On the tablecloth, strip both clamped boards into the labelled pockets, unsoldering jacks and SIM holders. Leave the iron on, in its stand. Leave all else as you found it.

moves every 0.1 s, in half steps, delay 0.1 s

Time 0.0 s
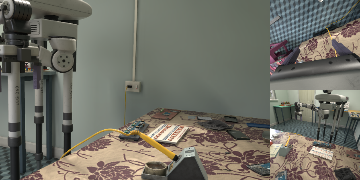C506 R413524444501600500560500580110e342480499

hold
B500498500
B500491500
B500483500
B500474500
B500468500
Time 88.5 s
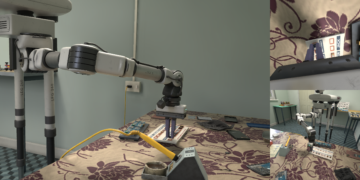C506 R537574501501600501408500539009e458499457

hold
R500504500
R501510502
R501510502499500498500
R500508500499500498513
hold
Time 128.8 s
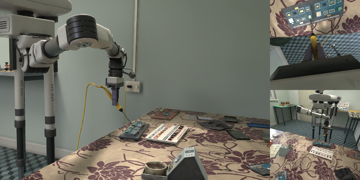C506 R478551546500600500476500403016e456477460

hold
R498498501
R494494501
R490490503e496488500
R490492503
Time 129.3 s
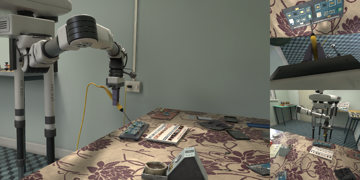C506 R478551546500600500476500403016e456477460

R494494501
hold
R500498500
hold
hold
R497500495
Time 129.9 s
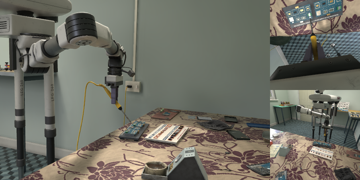C506 R477549547500600500476500403016e455475460

R495500487
R492500475
R490500467
R492500466
R495502473
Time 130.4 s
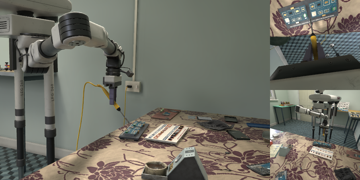C506 R475549541500600500476500403016e451476456

R496504484
R498504492e493496495
hold
hold
hold
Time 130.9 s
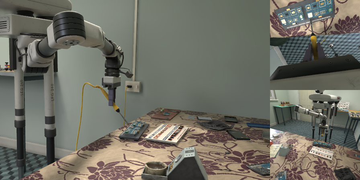C506 R475550538500600500476500403016e447476453

hold
R502504499
R502506499
R503508501
R501506502
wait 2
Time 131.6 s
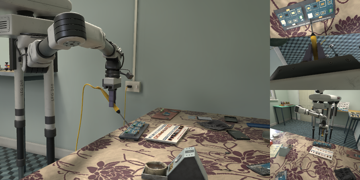C506 R475551538500600500476500403016e448477453

hold
hold
hold
hold
hold
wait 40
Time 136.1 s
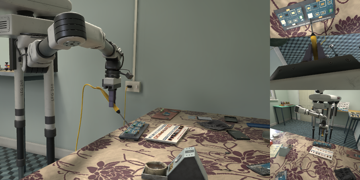C506 R475551538501600500476500403016e448477453

hold
hold
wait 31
R498500496
R497498495
R497500495
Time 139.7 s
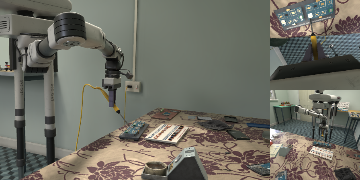C506 R475551538500600500476500403016e448477453

R498502496
hold
R499502498
hold
hold
hold
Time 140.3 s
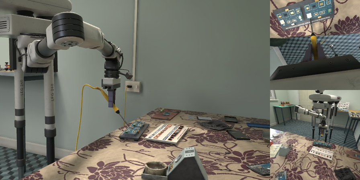C506 R475551537501600500476500403016e447477452

hold
hold
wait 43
R501498502
R502498504
R503500505
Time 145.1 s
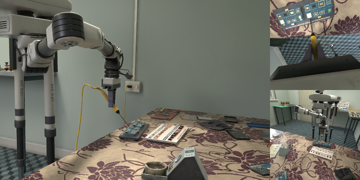C506 R475551537500600500476500403016e447477452

hold
R499502503
hold
hold
R500502500501498502500
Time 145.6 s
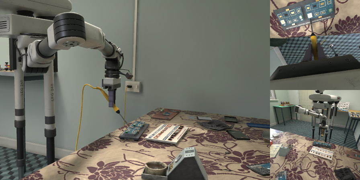C506 R475551538501600500476500403016e448477453

hold
hold
R500500500
R502498499
R504498498
R505498497
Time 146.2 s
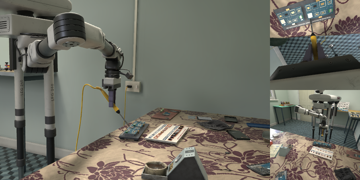C506 R475551538500600500477500403016e448477452

R505500497
R506500499
R504498500
hold
R494494501
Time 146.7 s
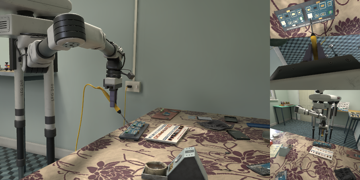C506 R476551537500600500477500403016e448478452

R489492501
R490492503
R494494501
hold
hold
